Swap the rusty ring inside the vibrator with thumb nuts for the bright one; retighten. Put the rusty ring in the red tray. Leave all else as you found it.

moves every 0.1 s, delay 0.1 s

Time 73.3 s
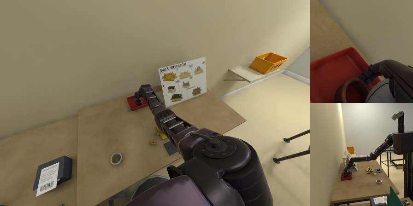C549 R471652389500600500438500579065t513500605i520578605m505578606r492536548l482535544e513601312 E466549

R500490499r500497503l501499504
R500481498t499496500i500504500m500504500r500498503l500500503
R500470498
R500463498l500500501
R500463499r500501502l501499502
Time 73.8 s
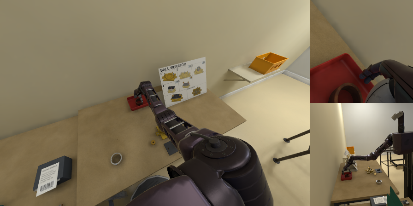C549 R471641389500600500438500579073t512496604i520582605m506582606r492533553l482534548e514602312 E466549

R500469499e504495506
R500480499l500500501
Rl500500501
hold
hold
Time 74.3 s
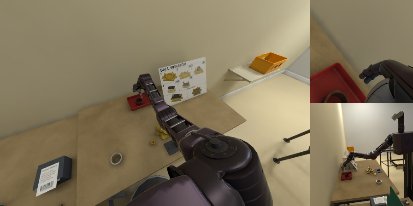C549 R471633389500600500438500579074t512496604i520582605m506582606r492534555l482533550e516600314 E466549

R499499499
R498498499501499500500
R495496498502498500500
R490492497504496500500e502500500
R484488496507493500500e503499501
R479484494509491500500e503499501
R473481490511488501500e502500500
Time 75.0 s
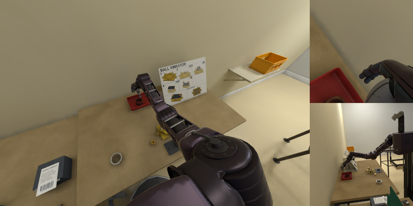C549 R467630389500600505434497575074t512496604i520582605m506582606r492534555l482533550e516600314 E466549

R467480485512485501500e502500500
R460480478513482501500e503500501
R454481469513479502500e504500501
R450483458513476503500e504500501
R447486447513472504500e505500501
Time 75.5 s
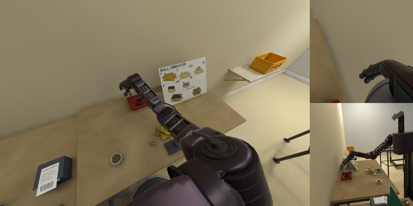C549 R447620380493596527415481549074t512496604i520582605m506582606r492534555l482533550e517600314 E466549

R445489433512468505500e506499502
R446491418509464508500e507497504
R450491403505460512500e508495506
R459491393500458516500e509492508
R473489396495461518500e509490510
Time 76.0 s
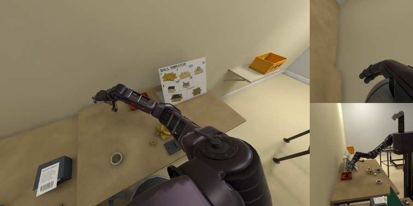C549 R420615342463588530407464490074t512496604i520582605m505582606r492534555l482533550e520598316 E466549

R486487403489466519500e510487511
R498486415485473518500e510486511
R505485429481481516500e509485511
R508486441479488513500e507486510
R508487454478496510500e505486509
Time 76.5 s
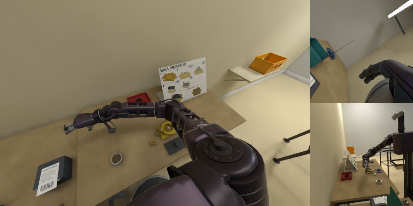C549 R415608298433573488435434462074t512496604i520582605m505582606r492534555l482533550e524592322 E466549

R507490465478502506500
R505494474480506501500e499487507
R503499481482509497500e496487507
R502506487486512492500e493487506
R503513491489514487500e491486505
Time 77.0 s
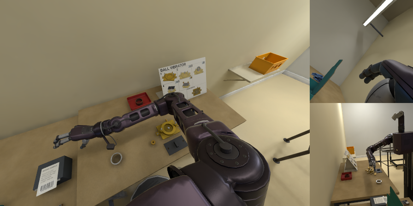C549 R417605284427563471437423492074t512496604i520582605m505582606r492534555l482533550e523585325 E466549

R506521493493514483500e489485505
R511528495497513480500e488483505
R516532496500511477500e488483505
R521535498503510475500e488483504
R526535499505508475500e489485503
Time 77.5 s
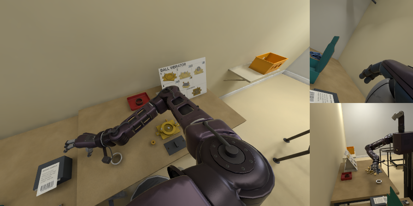C549 R423618282445581481417447514074t512496604i520582605m505582606r492534555l482533550e518577328 E466549

R530533500506506475500e490485503
R532530501506505475500e491486503
R532526502507503476500e490487501
R530522502507502479500
R527517501506501483500
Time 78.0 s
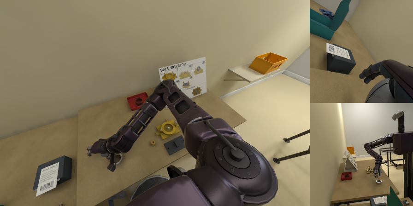C549 R440634283481598494403483519074t512496604i520582605m505582606r492534555l482533550e514571329 E466549

R522512501505501486500
R516508501504500489500
R510504500
R504501500501500497500
hold
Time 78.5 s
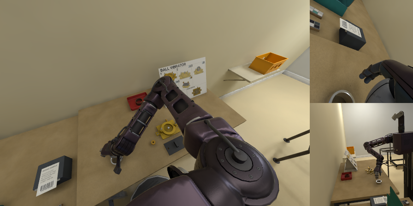C549 R450639284499600500402499519074t512496604i520582605m505582606r492534555l482533550e513569329 E466549

R499500499
hold
hold
R499509499t500503501i500499501m500499500
R499518500t501513502i500494501m500494500r500500499l500500498
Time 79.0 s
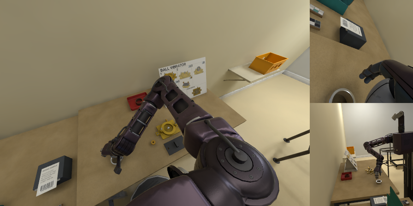C549 R450640285500600500402500519073t512496605i520582606m505582606r492534555l482533550e513570329 E466549

R499525500t500505501i500498500m500498500r499500500l500500499
R500526500t501515501i499493501m500493500r500500499l500500498
R500523499t500495498i500502499m500502499r500500501l500500501
R499518499t500504500i500498500m500496499r500501500l501500500
R499510499t499490498i500503499m500504500r500500501l500500501
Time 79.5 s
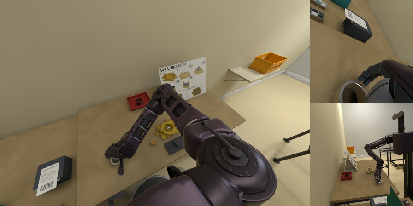C549 R450652285500600500402500519061t513504605i520578606m505578605r492534555l482533550e514578326 E466549

hold
hold
Rt500503500i500497500m500495500
Rm500495500
Rt500506500
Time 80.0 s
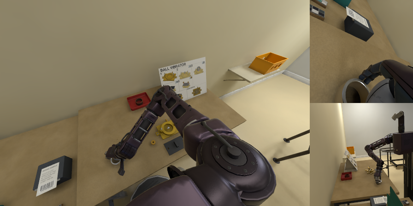C549 R449652285500600500402500519065t512500605i520578606m505577606r492534555l482533550e514579326 E466549

Rt500504500i500497500m500495500
Rt500504500i500497500m500495500
Rt500504500m500495500
Rt500499500i500497500m500500499
hold
Rt500501500i500501500m500499500
Rt501513500i500496500m500493500r500500499l500500499
Rt502525497i499490499m500488498r500500497l501500498
Rt502532494i499485499m500484497
Rl501500498
Rt502531493i499484498m499483496r500500498l500500498
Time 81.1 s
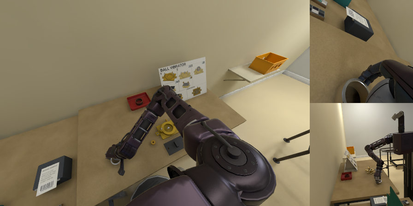C549 R450652285500600500402500519053t513507605i520573605m505572605r492534553l483533548e514579326 E466549

Rr500500498
Rr500500498l500500498
Ri499485499r500500498
hold
R500494499r500501498l500501498
R500483499e498487504
R500468500500498500500e499475508
R501454502500495500500e500460511
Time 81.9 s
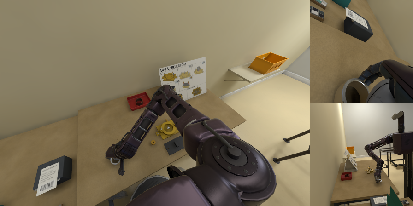C549 R450650285500600500402500519052t513507604i520573605m505572605r492534549l482534544e514577327 E466549

R506455514500492500500t501531494r499501499l500501499
R515467531500490500500
R523483546500489500500
R526493552500490500500
R527497554500490500500m501483497r500501499
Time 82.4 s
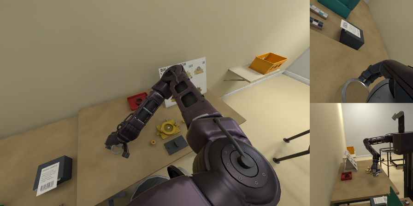C549 R455633296500600500400500506052t512507604i520572605m504572605r491535548l482535543e525558333 E466549

R526499551500490499500e532474499
R523499546500491499500e523476498
R519499539500493500500e510476498
R512498527e499479498
R505498514501498500500e498488499
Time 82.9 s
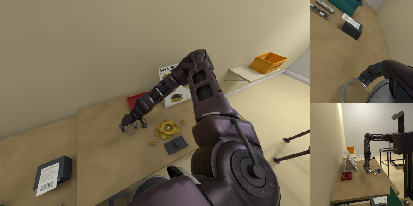C549 R468634322500600499401500490052t512507604i520572605m506572605r491536547l482535543e538543332 E466549

Re497496499
hold
hold
B500500499
B500500492
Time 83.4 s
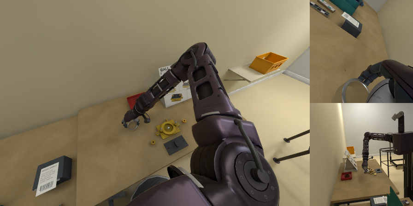C549 R469632324500600500401500489052t512507604i520572605m506572605r491536547l482535543e538541332 E466549

B500499478
Rt503531494m499483496 B499499463
B499498448
B499498437
B499498429
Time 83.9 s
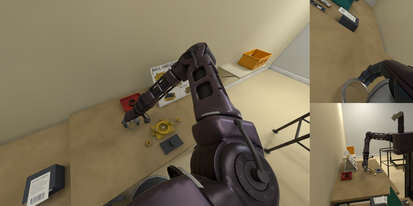C549 R469632324500600500401500489052t512507604i520572605m505572605r491536547l482535543e541541331 E466549

B499498425
B499498426
B499498429
B499498437
B500498448
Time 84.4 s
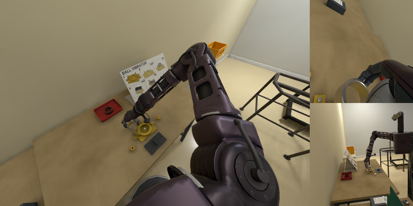C549 R469632324500600500401500489052t512507604i520572605m505572605r491536547l482535543e540541331 E466549

B500499463
B500499479
hold
hold
hold
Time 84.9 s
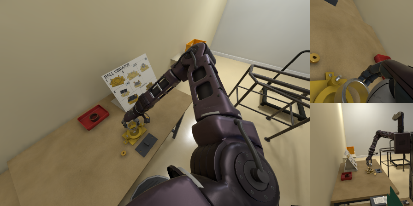C549 R469632324500600500401500489052t512507604i520572605m505572605r491536547l482535543e537541332 E466549

hold
hold
R501511499
R502523499t504532494i498485499
R502528499500501500500
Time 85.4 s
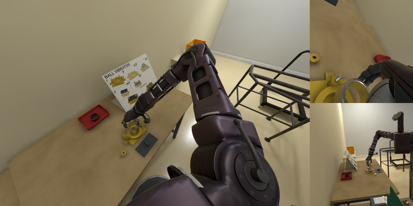C549 R469635324500600500401500489052t512507604i520572605m505572605r491536547l482535543e538545333 E466549

R501524499
R501515498
Rt501531493
hold
hold
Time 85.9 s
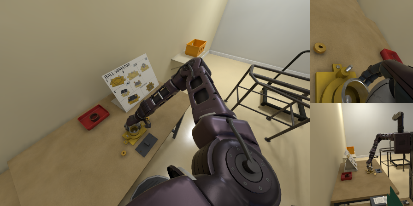C549 R470644324500600500401500489052t514507605i519573606m505572605r491536547l482535543e539553333 E466549

hold
R499500497504500500500t500531494
R498502496511500501500
R499502497513500502500
R500502499509500502500
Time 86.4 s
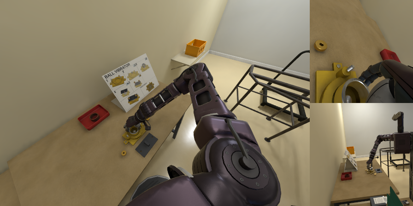C549 R469645323499599511401500489052t513507605i519572606m505572605r491536547l482535543e545560331 E466549

R500502499
R499502498501500500500
R499502498
R499502497
R500501497
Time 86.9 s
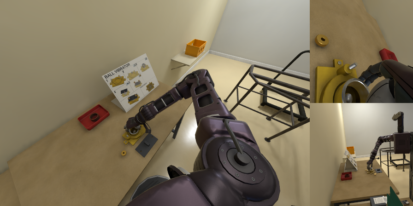C549 R469646323498599514401500489052t513507605i519572606m505572605r491536547l482535543e546563331 E466549

R500501497t500531494
R500501498
R500502498
R500502499497500500500
R499503501493500499500
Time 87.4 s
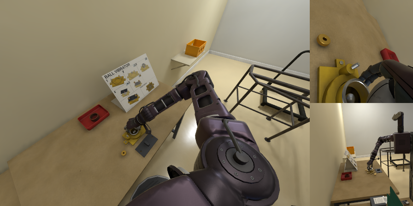C549 R469647323498599514401500489052t511507605i519572606m505572605r491536547l482535543e546564331 E466549

R499504503491500498500
R499505503491500499500
R499503502493500499500
R499501501
R500500500
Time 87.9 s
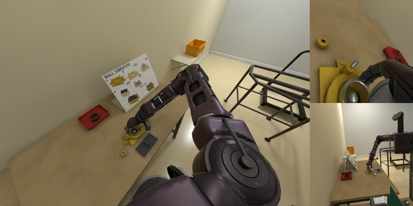C549 R469650324500600500401500489052t511507605i519572606m505572605r491536547l482535543e538558333 E466549

Rt503532494
hold
Rt502526496i499488499m500486497
Rt500510499i500495500m500495499
Rt500499500i500501500m500501500
Rt500497500i500503500m500503500
Rt500495500i499505500m500504500
Rt500492500i500507500m500507500r500498502l500500501
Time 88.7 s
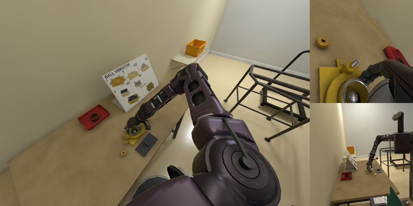C549 R469650324500600500401500489058t511504604i520575606m505574605r491536547l482535543e538558333 E466549

Rt501495500i500505500m500504500r500498505l500498504
Rt501499500i501500500m500501500r500499504l500499503
Rr500500503l501499505
Ri500498500r500500502l501499503
Rt500499500i500502500m500502500l501499503
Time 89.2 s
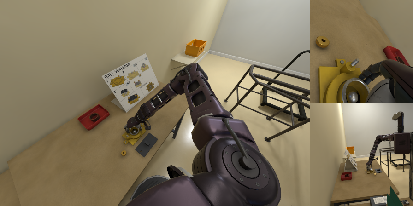C549 R469650324500600500401500489066t512500605i520578606m505578605r491534552l482533547e538558333 E466549

R500495499i500502500r500500502
R500490499
R499490499r500500502l500500501e505495500
Re511507498
Re515515497
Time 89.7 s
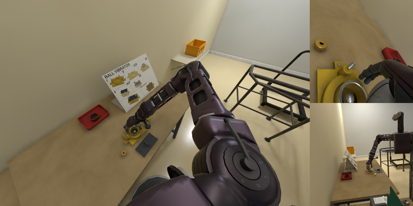C549 R469647324500600500401500489069t512499604i520580606m505580605r492534555l482533550e540557332 E466549

Rr500500501e517518496
Re517520495
Re516521494
Re516521493
Re516525491
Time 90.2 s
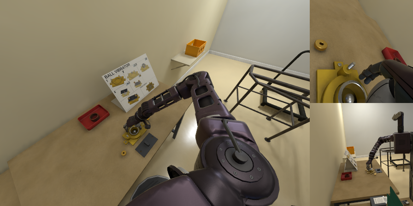C549 R469647324500600500401500489069t512499604i520580606m505580605r492534555l482533550e546565330 E466549

Re516525490
Re514525489
Re513525488
Re510524488
R500498499t501507500i500494500m500493500e509522488
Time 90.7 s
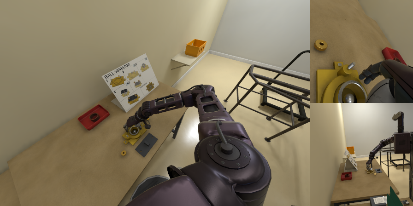C549 R469647324500600500401500489069t512499604i520580606m505580605r492534555l482533550e553579324 E466549

R500489499500497500500t501512500i500489500m500488500e507511493
R500480498500493500500m500488500e505499499
R503477495500489501500t500511500i500490500m500488500
R507481491500485500500t500511500i500489500m500490500
R512487488500483500500t500505500i500495500m500495500
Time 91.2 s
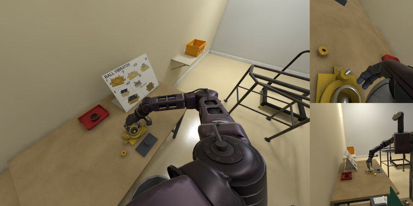C549 R471639323500600500403500476038t513514605i520565606m505564605r492534555l482533550e556580323 E466549

R514492485500483500500t500503500i500494500m500496500
R516496483500483500500t500499500i500498500m500499500
R516498482500483500500t500508499i499493499m500495499r500500499l500500499
R517499483500483499500t500501500i500499500m500499500r501500500l501500500
R516500483500483499500t500511498i499495499m500495499r500500499l500500499
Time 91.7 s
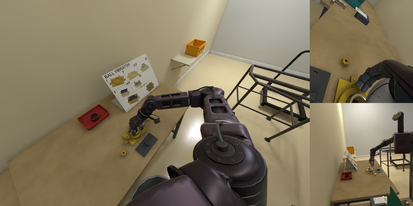C549 R478637315500600500414500448025t513520604i520558605m505558605r492534555l482533550e561577323 E466549

R516500483500483500500t500499500i500502500m500502500r500500501l500500501
R516502483500483500500
R516504484500483500500
R515508485499484499500
R512514487499487499500
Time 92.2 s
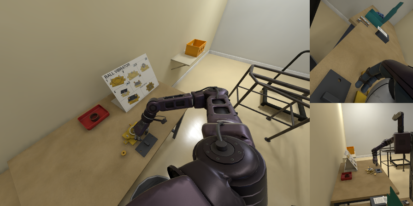C549 R486638308499600501431500428027t513520604i520559605m505560605r492534556l482533551e563577322 E466549

R508518491500491499500
R504513495500495500500
R501505498
hold
hold
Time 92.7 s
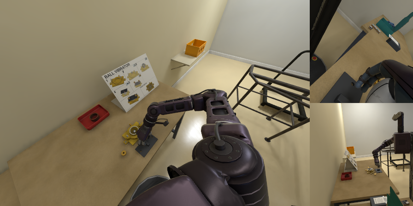C549 R489643305500600500440500420028t513520604i520559605m505560605r492534556l482533551e563579321 E466549

hold
R500511500m500499500
R501522501t500505500i500497500m500498500r500500499l500500499
R501527501t500502500i500498500m500497500
R501523500501499500500t500506499i500497499
R500514499t500499500i501500500m500501500
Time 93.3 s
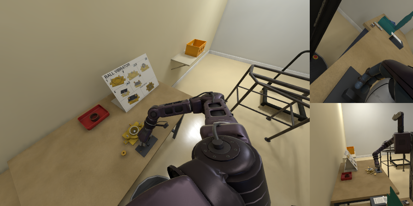C549 R489652306500600500440500420022t513523604i520557605m505558605r492534555l482533550e561583319 E466549

Rm500499500r500500501
Ri500500501
R500500499t500503500i500496500m500496500
Ri500495500m500496500
Rt500504500i500494499m500496500
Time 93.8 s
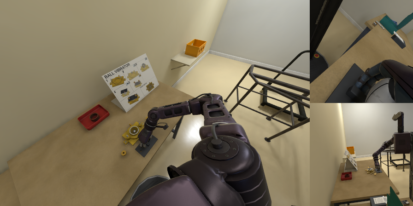C549 R490654306500600500440500420020t513523604i520555605m505556605r492534556l482533550e561584319 E466549

Rt500503500i500495500m500496500
Rt500503500i500495500m500496500
Rt500503500i500497500m500496500
Rt500499500i499501500m500496500
Rt500503499i499497499m500499499
Rt501510497i499494498m500497498r500500498l501500499
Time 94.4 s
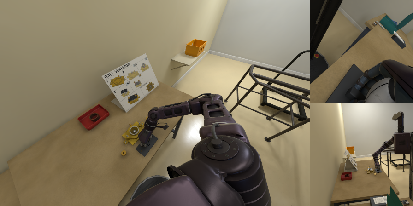C549 R490654306500600500440500420012t513525604i520551605m505550605r492534556l482533550e561584319 E466549

Rt501518494i498490497m500494497l501500498
Rt502519493i498490496m499492496r500500497
Rl501500498
Rr500500498l500500498
Rm500492497r500500498
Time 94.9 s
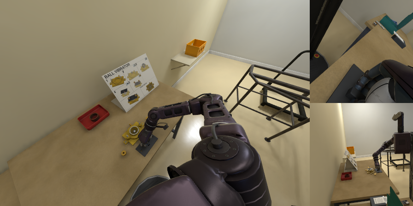C549 R490654306500600500440500420009t513528604i520549605m504549604r492534553l483533547e561584319 E466549

Rr500500498l500500498
hold
R499492499r500500498l500501498e501493503
R499479499
R497465501
R494454504r500501498l500501499
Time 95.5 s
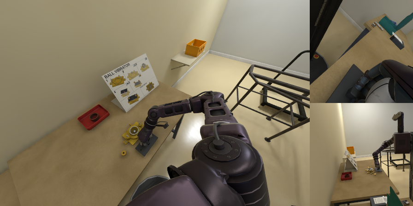C549 R489647306500600500440500420009t513528604i520549605m505549605r492534550l482534544e562580321 E466549

R485457512
R471473523
R461489532
R459497534r499501499l500501499
R465501529500501500500
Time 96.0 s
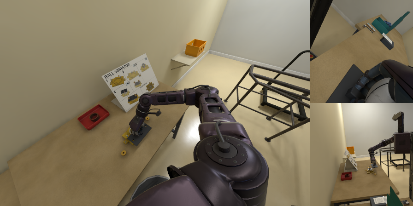C549 R476635318500600500440500420009t513528604i520549605m505549605r492535548l482535543e551578326 E466549

R475505520
R485507511e482503502
R493504504e491499502
hold
hold
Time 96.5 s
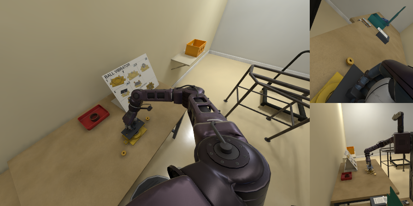C549 R469637324500600500440500420009t513528604i520549605m505549605r491535547l482535543e542580327 E466549

hold
hold
R500501499
R500502498
R500503498
R500502498
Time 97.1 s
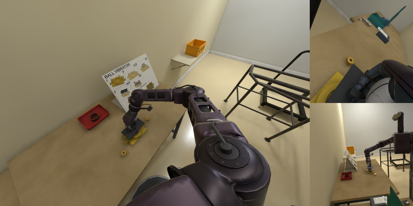C549 R469637324500600500440500420009t513528604i520549605m505549605r491535547l482535543e543580327 E466549

R500502499500501500500
R500502499
R500503499
R500504498
R500505498
